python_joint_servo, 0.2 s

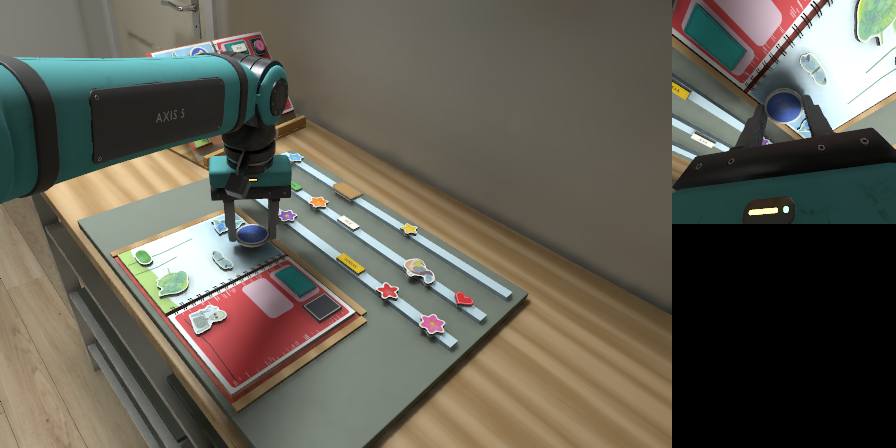R joints -21 9 93 0 77 -32, 706 248 57, 0 0 -100, -80 60 0, 50. Camera 345 -199 492, 64 50 -59, 66 -74 9
arm.servo_j([-0.367, 0.165, 1.625, 0.000, 1.345, -0.561])
arm.gripper.move(0.050)

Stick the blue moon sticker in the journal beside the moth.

arm.servo_j([-0.369, 0.162, 1.631, 0.002, 1.344, -0.560])
arm.gripper.move(0.040)
